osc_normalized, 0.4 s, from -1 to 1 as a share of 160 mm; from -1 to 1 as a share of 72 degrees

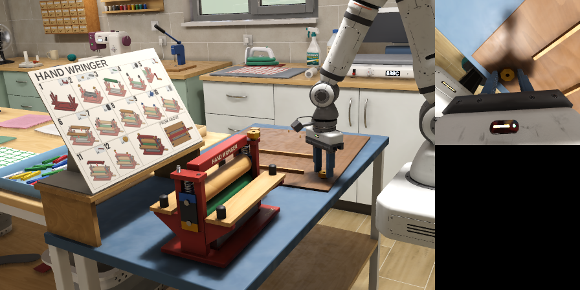R 352 65 32, 1 1 -100, 87 -49 0, 43. Base. Camera -148 1259 528, 56 -77 -30, -82 -57 -6

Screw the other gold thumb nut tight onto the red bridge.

[0.001, 0.000, -0.004, 0.000, 0.000, 0.000, 0.35, 0.000, 0.000, 0.000]
